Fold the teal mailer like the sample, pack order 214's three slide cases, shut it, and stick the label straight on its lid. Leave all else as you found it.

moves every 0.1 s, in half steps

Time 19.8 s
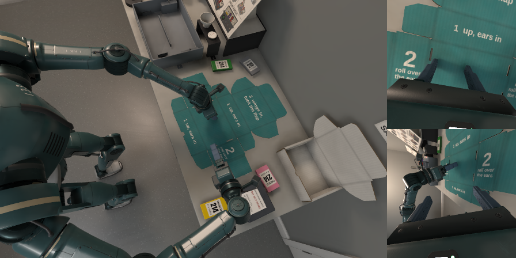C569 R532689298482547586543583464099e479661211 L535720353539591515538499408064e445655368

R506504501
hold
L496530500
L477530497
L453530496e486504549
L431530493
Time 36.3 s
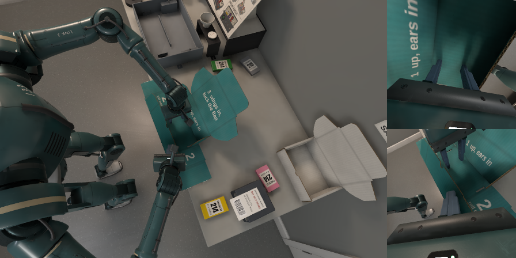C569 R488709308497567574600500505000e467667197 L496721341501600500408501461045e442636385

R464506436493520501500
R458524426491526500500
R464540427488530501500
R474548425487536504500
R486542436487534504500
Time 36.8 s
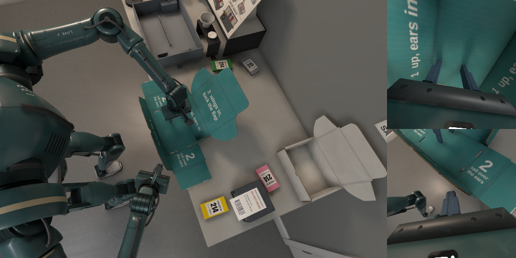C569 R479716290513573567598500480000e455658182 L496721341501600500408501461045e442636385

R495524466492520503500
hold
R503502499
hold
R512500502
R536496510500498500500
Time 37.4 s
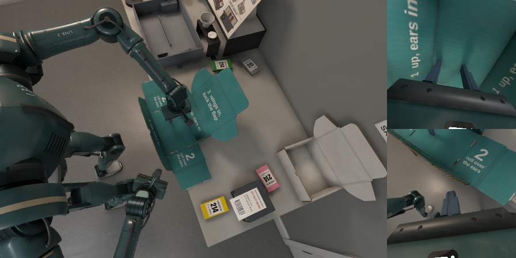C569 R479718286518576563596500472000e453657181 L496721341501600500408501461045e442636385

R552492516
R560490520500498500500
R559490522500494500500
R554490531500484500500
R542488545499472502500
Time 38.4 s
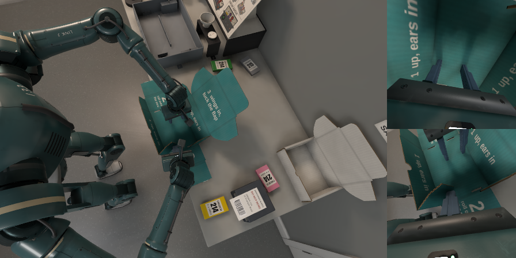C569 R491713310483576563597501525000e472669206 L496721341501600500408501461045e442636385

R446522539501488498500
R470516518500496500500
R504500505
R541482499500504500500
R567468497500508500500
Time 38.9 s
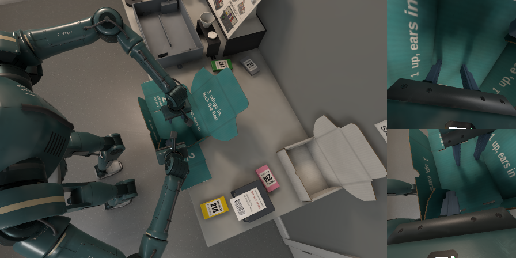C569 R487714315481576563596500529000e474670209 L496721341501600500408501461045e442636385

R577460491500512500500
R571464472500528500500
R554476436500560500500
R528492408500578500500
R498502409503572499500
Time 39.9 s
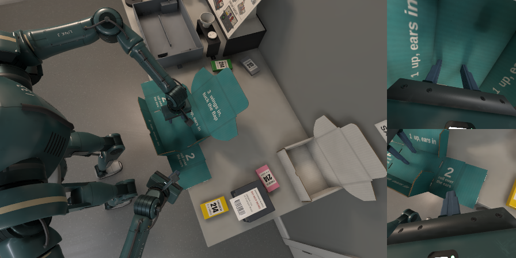C569 R495710281539574555582499443000e453653180 L496721341501600500408501461045e442636385

R473536427503522499500
R479550437500520500500
R500582466
R518594491
R531558510
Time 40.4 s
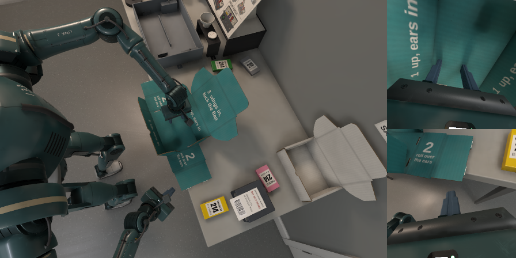C569 R493727268546573550574500433000e448653177 L496721341501600500408501461045e442636385

R539518516500500500500
R544500516
R536500512
R520500508
hold
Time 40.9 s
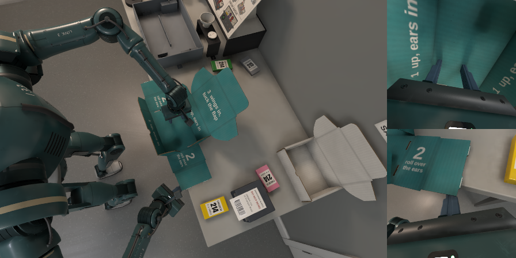C569 R501729272546573550574500433000e451658180 L496721341501600500408501461045e442636385

hold
R501452498496500503500
R498404499494500508500
R499384515495500506500
R499390536
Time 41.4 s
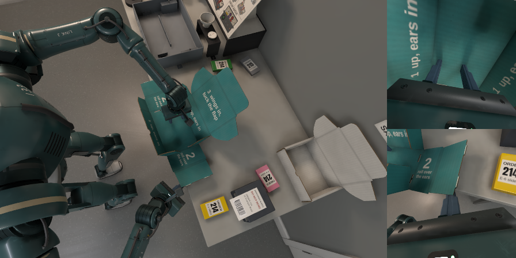C569 R500713273543576548574500433000e452651178 L496721341501600500408501461045e442636385

R492406550e528500519
R485424560
R478440568500502500500
R474452572
R471466577
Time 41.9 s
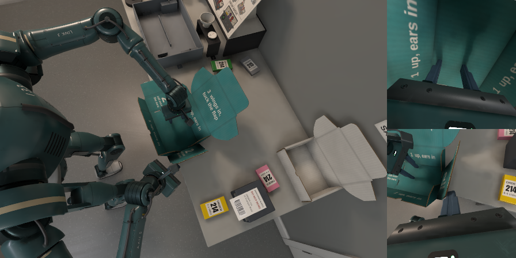C569 R495694288543577547574500433000e462657188 L496721341501600500408501460045e442636385

R469478581
R468496583
R467510584e545548596
R469524581
R473532574
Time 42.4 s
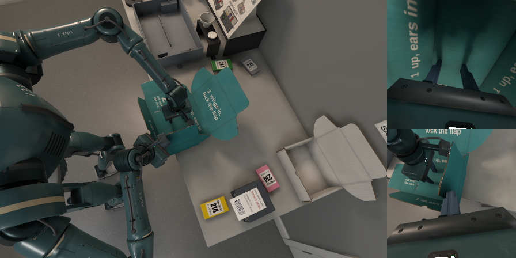C569 R486693309544577547574499432000e475670212 L496721341501600500408501461045e442636385

R483524545
R495506513 L494522499
R512478477
R524454449501498503500
R531446433497496505500
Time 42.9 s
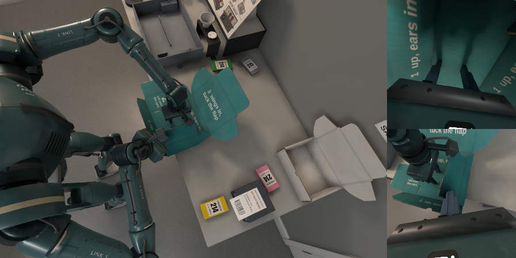C569 R486691310543577547574500433000e475670213 L496721341501600500408501461045e442636385

R534450430491494509500
R538446445484490514500
R537442463479486518510 L494518499501502503497
R525466491483488516508 L493490501
R511498513488492510511 L493456501501502503495e497468505
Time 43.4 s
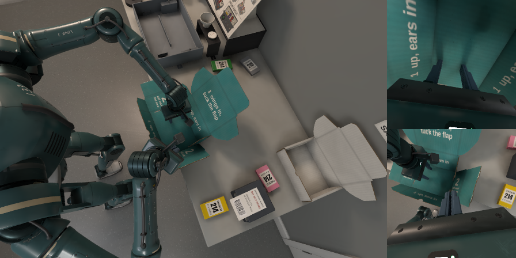C569 R495678298530587540580500440006e477657206 L495720341500600501408500461042e441635385

R506516523490494506500 L501426503e493452510
R505516525493494505507 L497420505498500499490e486452518
R505518525493496505500 L489426526485492494500e465460554
R505518525493496505506 L481432549472484488489
R504516527493494505500 L477434560465482484500
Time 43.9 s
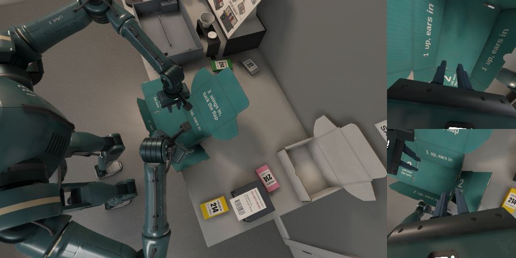C569 R496682304523591534583500444022e482659215 L493700347505599491410501456021e433624397

R504518527491492504508 L479440561466478482492
R507526533486490506500 L489468564472462476500
R509534543481488510508 L500500570475446471495e408512572
R510536550477486513500 L506514575476438469500e413514558
R511536549476484512508 L509514577476434469493e416516549
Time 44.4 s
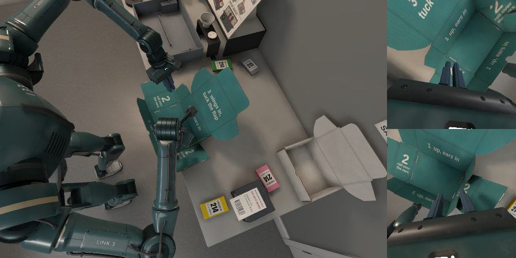C569 R498689315512597522588499453038e486659231 L491693366536589473434504425007e409625418

R509536548476484512500 L508512576476434467500
R508540545478486511500 L509514577477438470500
R507560533487492507500 L531518561482452482500
R508584520 L558522544488466496500
R507598513 L574526536492474503500
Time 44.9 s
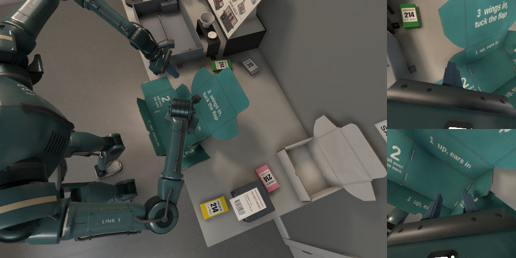C569 R500704325503600507593500462046e486662247 L498697383563575483477497403000e399632423

R503594511e487532507 L570528534492476503500e554512479
R501568507 L546532524492486503500
R501546503 L525536509492498503500
R500536500 L513538500492504503500
R500532500 L513536500493504501500
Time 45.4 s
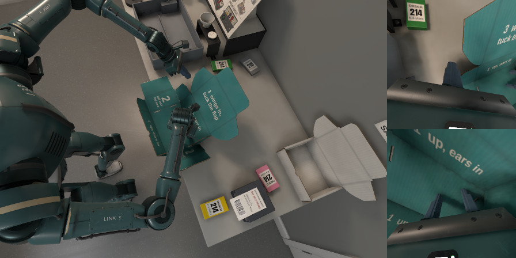C569 R501721326503600508592500462046e484668248 L509706388563576483487489402000e408637419

R500522500 L508524502496502500500
hold
hold
hold
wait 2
L504504500
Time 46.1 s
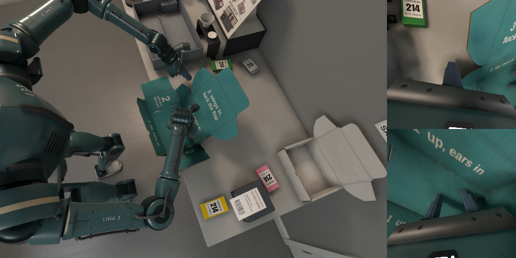C569 R501721326503600508592500462046e484668248 L510709388563575481486487402000e409639419

hold
hold
hold
L509518496496504503500
L516536490494510503500
L517544484492514503500
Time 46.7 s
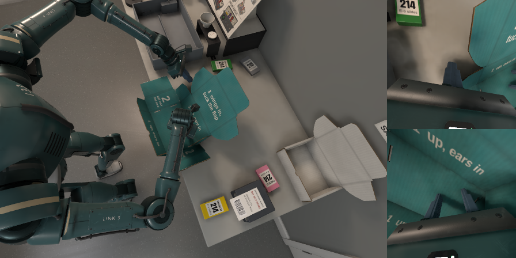C569 R501721326503600508592500462046e484668248 L512713387561576477483485403000e411642417

L509536478492514503500
L483516476494512503500
L458496476496508503500e476486517
R500524500 L445488480e465468524
L440494480
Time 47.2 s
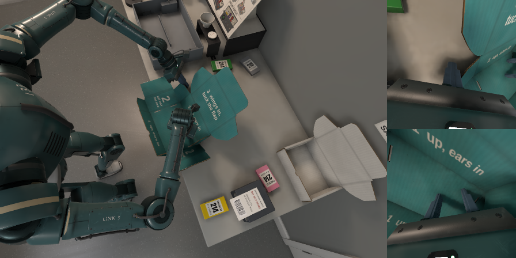C569 R501721326503600508592500462046e483668248 L505715381558576469475480405000e408644419

L443494479503502499500
L448496475506508497500
L453492464510516494500
L463486458514520494500
L480482451518522491500
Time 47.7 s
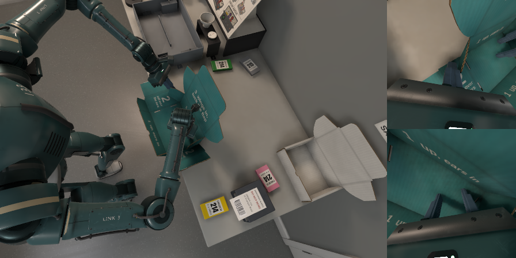C569 R501721326503600508592500462046e484668248 L492713373558576469465488407000e401639423

L499482445516522490500
L517488441513518493500
R500526500 L530494443509512496500e548496478
L537508447
L544518455
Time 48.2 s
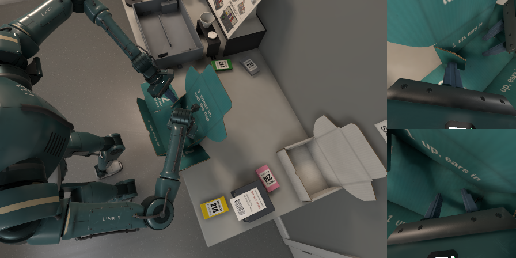C569 R501721326503600508592500462046e484668248 L494710359558576469452501412000e410639418

L547530466
L546534477
L530524486
L506508497
L469492499
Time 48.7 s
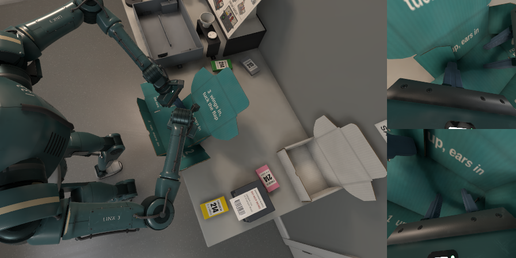C569 R501721326503600508592500462046e484668248 L503715352558576469452500412000e419643412

L433480499
L418474507
L416474522
L418480554e409474545
L414490582e389472544
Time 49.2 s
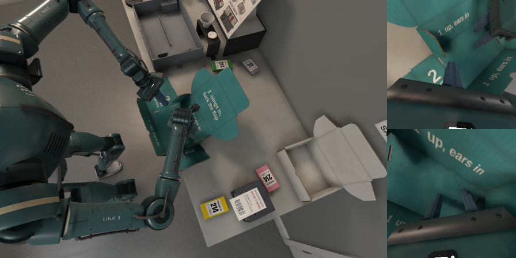C569 R501721326503600508592500462046e484668248 L482709357558576469452501412000e400640423

L407502582e374480538
L396512565e369492526
L389526527e385506512
L393538489
L422540459
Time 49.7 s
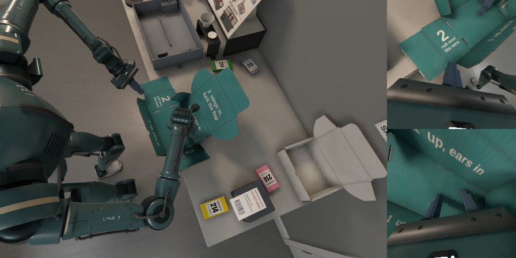C569 R501721326503600508592500462046e484668248 L455713368558576469452501412000e370640428

L458534446
L495522450
L521512468
L547500496
L567492519500502500500
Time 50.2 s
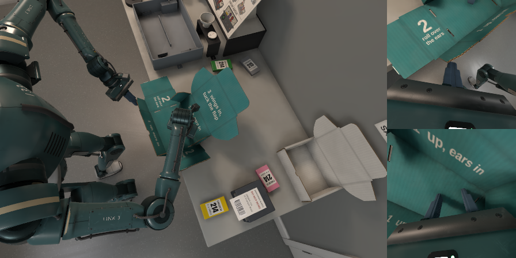C569 R501721326503600508592500462046e484668248 L452718358557576469452500412000e377646428

L577484522499514502500
L573480511499526502500e569444493
L562478494497532501500
L545484478499534502500
L537488472500536500500e563464479
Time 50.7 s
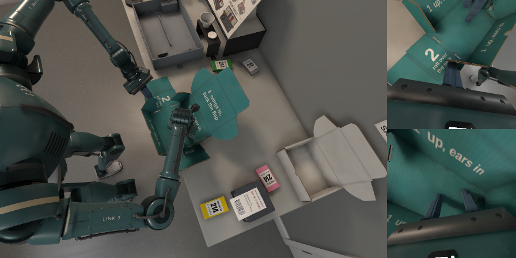C569 R501721326503600508592500462046e484668248 L470713359549576457434500425000e395632425

L533492459500542500500e553496480
L526498437497548501500
L512510421497542501500
L497524419497526501500e558520472
L494524443500512500500
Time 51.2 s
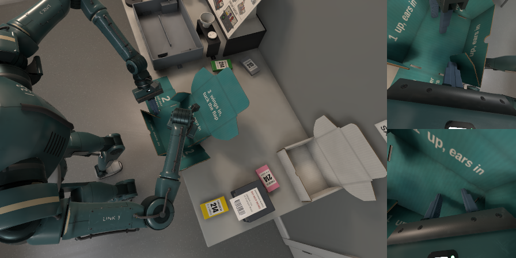C569 R501721326503600508592500462046e484668248 L475713343532576443413500451000e409635419

L497514476
L511500506
L529490522
L541470542513504509500
L546446558537508519520
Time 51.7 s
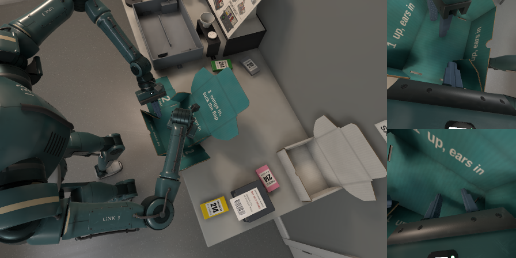C569 R501721326503600508592500462046e484668248 L479712344529579445411500453000e412635417

L544422563554512526500e555402452
L532416560563512531540e560390432
L537434558561508534540
L555466558555504538540
L548490541536502530540
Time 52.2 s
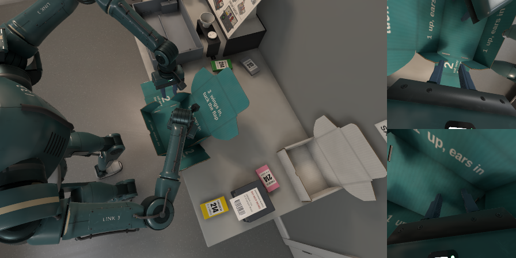C569 R501721326503600508592500462046e484668248 L490695359500600490408496460040e429615399

L525500517515502515540
L507502508504500505540
L503502504502500501538
hold
hold
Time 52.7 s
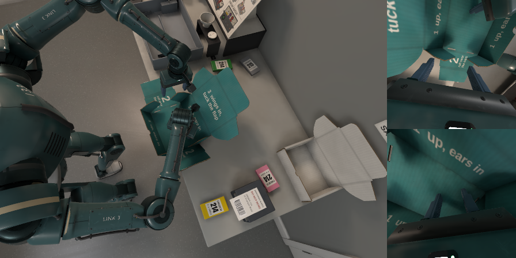C569 R501721326503600508592500462046e484668248 L493695361493600498408492461085e433616394

hold
hold
L508526502494498512511
L508544502489498526513
L486536493492498520500
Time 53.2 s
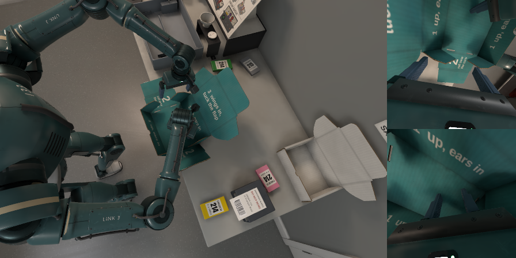C569 R501721326503600508592500462046e484668248 L494699362484598493410483460109e436622392

L462512482e488490514
L446502478499500502500e479474523
L442508477e479480523
L442514477e480484521
L446518478501500498500
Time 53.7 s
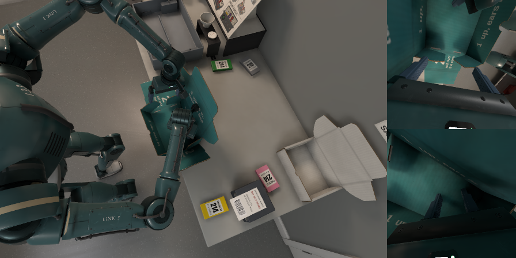C569 R501721326503600508592500462046e484668248 L481700356482598492410480460108e432618396

L462522487506500488500
L477526492509500482489
L492524498506500489500
L501518503500500500479
L508518506497502505500
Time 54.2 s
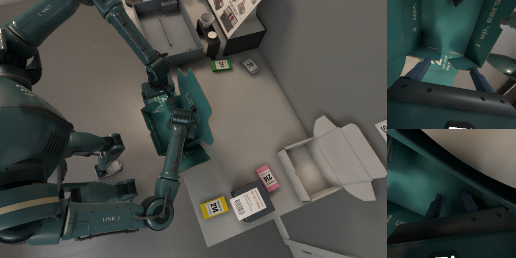C569 R501721326504600509593500462046e483668248 L477703354495600498409494459090e429614398

L510520507497502505485
L512520506
L509520505501500503487
L511520506
R500526500498500499500 L509520505499500502488
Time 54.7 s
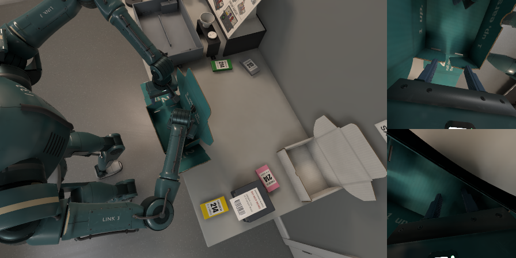C569 R501721326504600509593500462046e483668248 L480703355495600498409494459064e430616398

R500526500501498494500 L510522503500500500500
R500526500505498487500 L506522501500502500489
R501526498504498484500 L508524502501502498500
R501526498504498484500 L508522502501502498500
R501528498501498489500
